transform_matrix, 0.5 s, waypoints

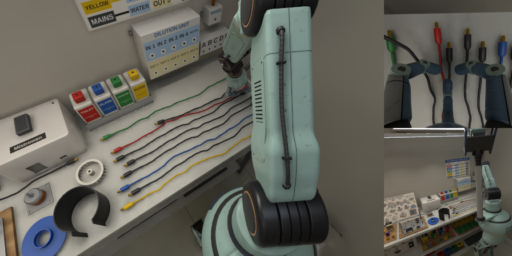R 435 -346 43, 0 -41 -91, -86 46 -20, 27, tips 0 -22 133, 18 11 133, -19 10 133. Base. Head -32 58. Camera 28 174 695, 45 -28 -85, -53 -85 0
matrix: -0.505 -0.863 -0.003 0.435 -0.789 0.462 -0.405 -0.346 0.351 -0.202 -0.914 0.043; gripper: 0.027; thumb: 0.000 -0.022 0.133; index: 0.018 0.011 0.133; middle: -0.019 0.010 0.133
base: 0.000 0.000 0.000
head: -0.557 1.011

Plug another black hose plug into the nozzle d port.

matrix: -0.481 -0.876 0.007 0.443 -0.803 0.438 -0.404 -0.375 0.351 -0.200 -0.915 0.017; gripper: 0.028; middle: -0.018 0.010 0.133
